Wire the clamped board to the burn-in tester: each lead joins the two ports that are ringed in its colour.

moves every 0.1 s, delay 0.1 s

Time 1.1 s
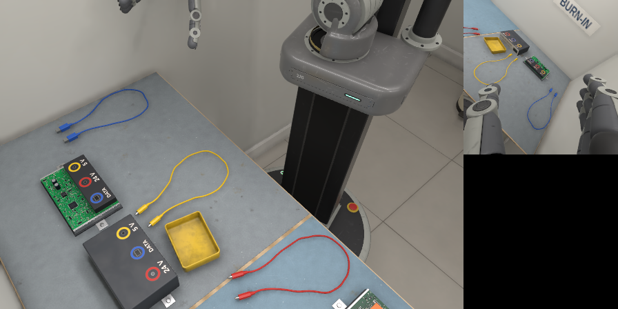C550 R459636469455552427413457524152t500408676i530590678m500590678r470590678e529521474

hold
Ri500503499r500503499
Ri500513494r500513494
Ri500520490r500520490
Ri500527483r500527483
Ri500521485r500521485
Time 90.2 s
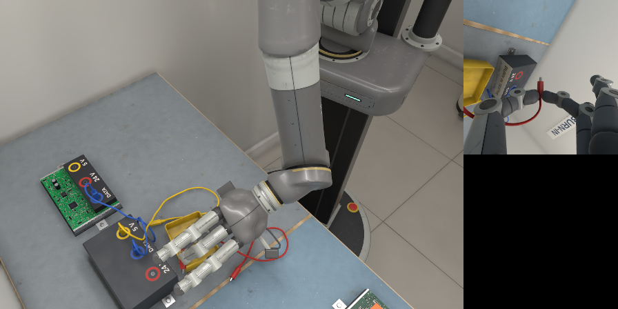C550 R478675335420543458500430429004t500485659i530600674m500512661r470600673e517550385

R480503502525481509500t500522485i500498501m500467475r500498501
R480505502525481509500
R481508502524481509500t500523483i500498501m500466473r500498501
R483510501524481508500
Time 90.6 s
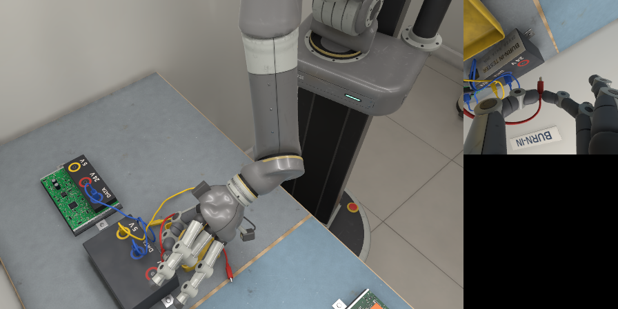C550 R470677336425548454528459413004t500485659i530599675m500512661r470599674e515547388

R487510500522482508500t500524483i500498501m500465472r500498501
R491509499518484507500t500524482i500498501m500464471r500498501
R495508499512489504500
R497505499507493502500e497500502
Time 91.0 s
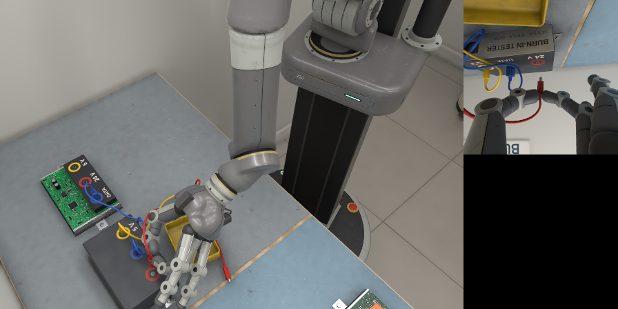C550 R464682336432554451556495418004t500485659i530597676m500512661r470597675e515547389

R499502499503497501500e497500502
R499500500t500523483i500498501m500465472r500498501
R500500500500500500500t500520486i500496502m500469477r500494502
Rt500517489i500493503m500474482r500491504
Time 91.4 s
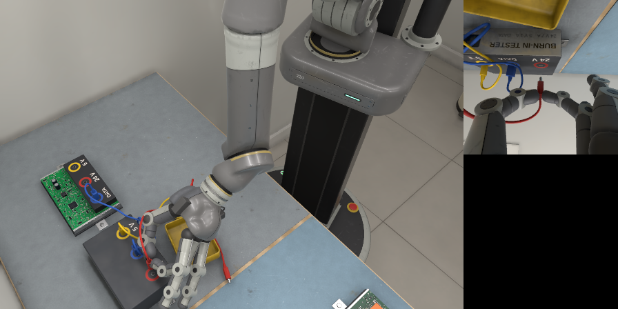C550 R464683336434556450560500420004t500485659i530595676m500512661r470595676e514547389

Rt500514491i500495502m500478486r500493503
Rt500513492i500498500m500480488r500499501
Ri500501499r500503499
Ri500503498r500505498
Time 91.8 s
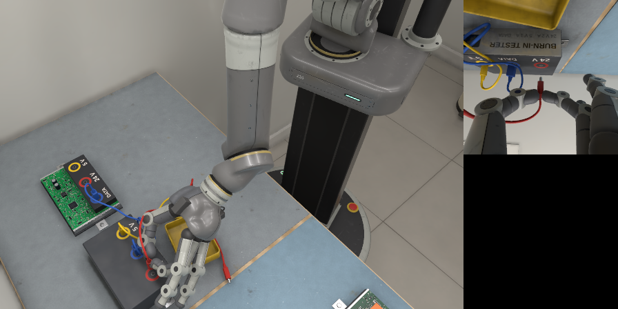C550 R464683336434556450560500420004t500485660i530590678m500512662r470589679e514547389

hold
R499504499501502499500
R499508499502504497500
R500512499502504497500i500502500r500502499
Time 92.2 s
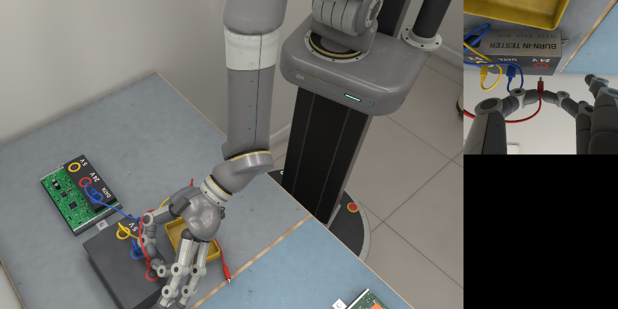C550 R463684336433557452558500419004t500485660i530593677m500512662r470593677e515548388

R499513500502503499500
R499512500
R500509500
R501505501
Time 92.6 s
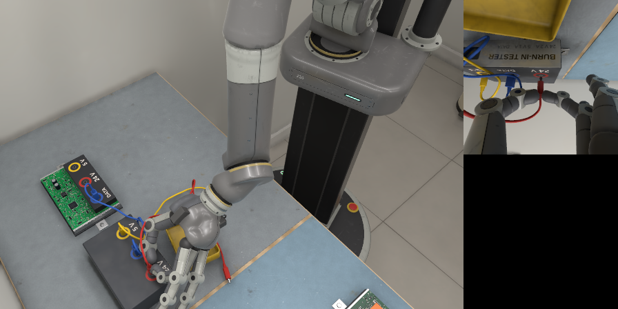C550 R463689335433559456555501417004t500485660i530595677m500512662r470594676e515551385

Rt500514491m500478486
Rt500516489m500475483
Rt500518487m500472480
Rt500520486m500469477
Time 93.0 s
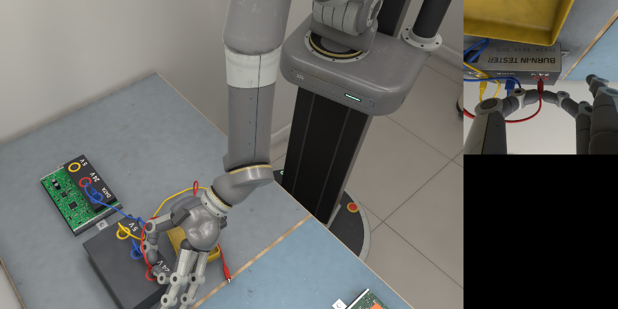C550 R463690335433559455555501417004t500485659i530595677m500512662r470594676e514552384

R500502500t500523483m500465472
R500504500t500524482m500464470
R500507500
R500509500
